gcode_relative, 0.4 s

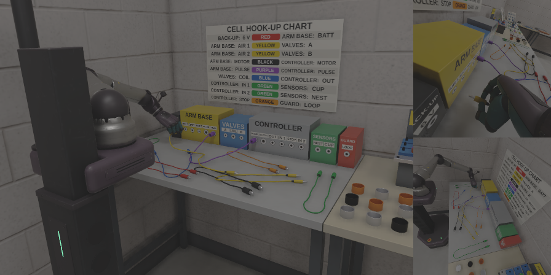R 632 222 49, 36 0 -93, -1 -100 0, 0, tips 17 35 106, 19 55 108, 7 45 63, -10 43 56, -22 42 50. Base. Camera -580 -784 509, 79 54 -29, 56 -83 -4

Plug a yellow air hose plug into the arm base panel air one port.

G91 G1 X28.6 Y-0.4 Z-2.8 A0.2 B1.0 C1.2 S0.0
